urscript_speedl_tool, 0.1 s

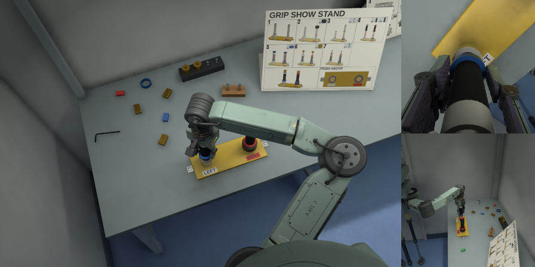R -46 985 469, 0 100 0, 87 0 -49, 43. Base. Camera 1893, -5 88 48, 100 6 0

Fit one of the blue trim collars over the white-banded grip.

speedl(in_tool([-0.011, 0.001, 0.010, 0.01, 0.43, 0.00]), a=5)
rq_move(183)
set_base([0.000, 0.000, 0.00])
